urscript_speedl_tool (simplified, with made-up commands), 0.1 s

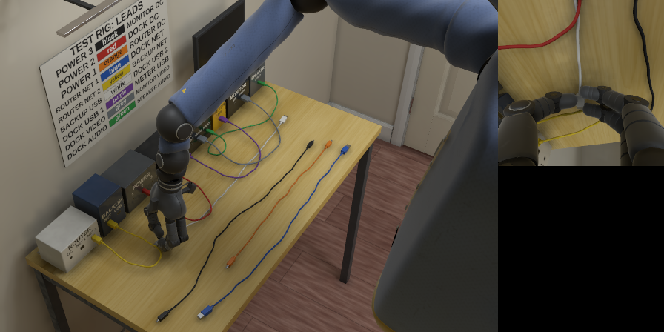R -216 1339 1119, -16 98 -13, 63 0 -77, 5, tips 0 -17 159, 15 7 160, -15 14 160. Base. Camera 1370, 0 69 72, 100 0 0

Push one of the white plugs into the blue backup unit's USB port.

speedl(in_tool([-0.004, -0.003, -0.008, 0.00, 0.00, 0.00]), a=5)
rq_move(255)
set_thumb([0.000, 0.010, -0.005])
set_index([0.000, -0.009, -0.005])
set_middle([0.000, 0.000, 0.000])
set_base([0.000, 0.000, 0.00])
